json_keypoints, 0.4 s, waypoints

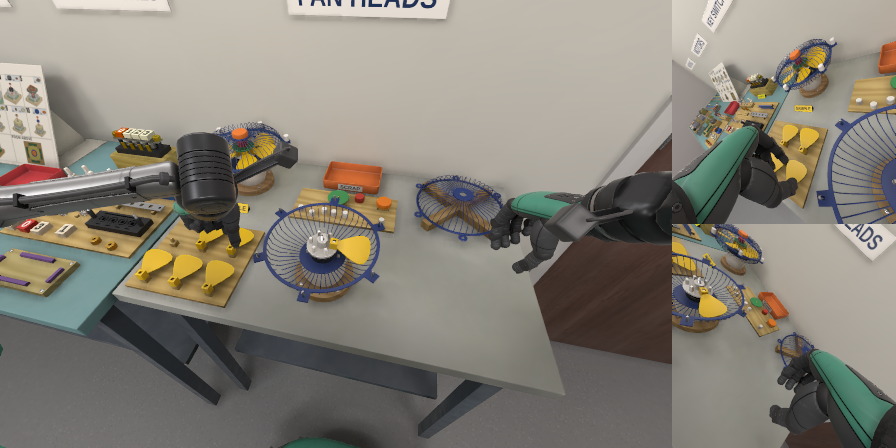R 427 -174 172, 0 0 -100, 90 43 0, 30, tips 15 24 125, 21 69 126, 4 70 126, -12 70 122, -27 72 109. L 385 277 153, 0 2 -100, -63 -78 -2, 11, tips 16 -28 124, 15 -66 126, 6 -43 74, -10 -40 66, -21 -39 59. Base. Head 13 42. Camera 110 19 512, 68 17 -72, 22 -97 -1
{"right": {"points": [427.4, -174.2, 292.4, 404.3, -185.0, 172.5, 449.7, -163.6, 172.4], "thumb": [14.7, 24.1, 124.8], "index": [21.1, 69.0, 125.6], "middle": [3.8, 69.5, 125.7], "ring": [-12.3, 69.6, 121.7], "little": [-27.2, 71.7, 109.3]}, "left": {"points": [385.1, 274.2, 273.3, 375.3, 264.7, 153.0, 395.1, 289.2, 153.6], "thumb": [15.5, -28.3, 124.4], "index": [15.4, -66.1, 126.0], "middle": [6.0, -43.4, 74.2], "ring": [-10.1, -39.8, 65.8], "little": [-21.4, -39.3, 59.4]}, "base": [0.0, 0.0, 0.000], "head": [0.226, 0.734]}

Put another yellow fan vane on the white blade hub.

{"right": {"points": [427.4, -174.2, 291.8, 404.1, -185.0, 171.9, 449.5, -163.9, 171.7], "thumb": [14.6, 24.1, 124.8], "middle": [3.8, 70.2, 124.9], "ring": [-12.3, 69.9, 121.2], "little": [-27.1, 71.8, 109.3]}, "left": {"points": [358.9, 370.4, 223.2, 350.2, 357.0, 103.2, 355.8, 387.3, 103.4], "thumb": [15.7, -28.1, 124.4], "index": [15.3, -65.9, 125.9], "middle": [5.7, -43.9, 73.8], "ring": [-10.1, -39.8, 65.9], "little": [-21.3, -39.5, 59.7]}, "base": [0.1, -0.5, 0.000]}
